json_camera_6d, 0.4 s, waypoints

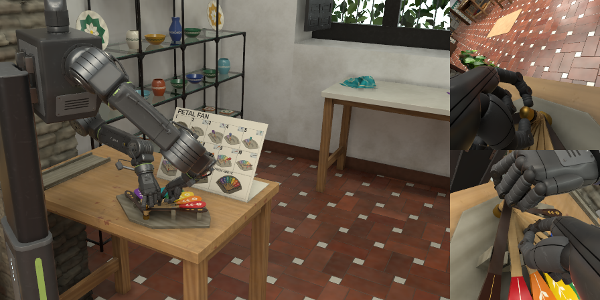R -172 189 1603, -3 93 36, -93 -16 32, 0, tips 27 66 79, 24 92 102, 4 34 54, -8 31 49, -19 32 45. L -263 196 1569, -2 93 36, -41 -34 85, 3, tips 8 -27 92, 22 -47 92, 5 -38 62, -9 -35 55, -18 -33 49. Base. Camera 1639, 2 -93 -36
{"right": {"position": [-0.172, 0.189, 1.603], "rotation": [-0.355, 0.327, -0.876, -0.934, -0.157, 0.320], "gripper": 0.000, "thumb": [0.027, 0.066, 0.079], "index": [0.024, 0.092, 0.102], "middle": [0.004, 0.034, 0.054], "ring": [-0.008, 0.031, 0.049], "little": [-0.019, 0.032, 0.045]}, "left": {"position": [-0.263, 0.196, 1.569], "rotation": [-0.912, 0.132, -0.389, -0.411, -0.335, 0.848], "gripper": 0.003, "thumb": [0.008, -0.027, 0.092], "index": [0.022, -0.047, 0.092], "middle": [0.005, -0.038, 0.062], "ring": [-0.009, -0.035, 0.055], "little": [-0.018, -0.033, 0.049]}, "base": [0.000, 0.000, 0.000]}

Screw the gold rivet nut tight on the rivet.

{"right": {"position": [-0.171, 0.191, 1.603], "rotation": [-0.355, 0.329, -0.875, -0.935, -0.146, 0.324], "gripper": 0.000, "thumb": [0.028, 0.065, 0.080], "index": [0.024, 0.088, 0.104], "middle": [0.004, 0.034, 0.054], "ring": [-0.009, 0.031, 0.050], "little": [-0.018, 0.032, 0.045]}, "left": {"position": [-0.262, 0.196, 1.569], "rotation": [-0.915, 0.128, -0.383, -0.404, -0.337, 0.850], "gripper": 0.010, "thumb": [0.013, -0.023, 0.091], "index": [0.017, -0.053, 0.092], "middle": [0.005, -0.038, 0.062], "ring": [-0.009, -0.035, 0.055], "little": [-0.018, -0.033, 0.049]}, "base": [0.000, 0.000, 0.000]}
